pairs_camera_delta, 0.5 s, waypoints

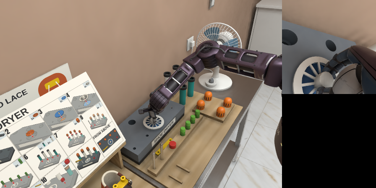R 59 121 1039, 9 83 55, -18 -53 83, 22, tips 13 21 105, 20 56 105, 6 56 105, -8 36 47, -18 35 43. Base. Camera 794, -8 -82 -57

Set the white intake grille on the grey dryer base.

position x=-1 y=-2 z=-1 rotation rx=-0.1 ry=+0.0 rz=-0.3 grip=+7 thumb thumb_x=+0 thumb_y=-5 thumb_z=+0 index index_x=+0 index_y=+5 index_z=+0 middle middle_x=+1 middle_y=+5 middle_z=+0 ring ring_x=+0 ring_y=-1 ring_z=+0 little little_x=+0 little_y=+0 little_z=+0 | base forward=+0 left=+0 turn_left=+0.0
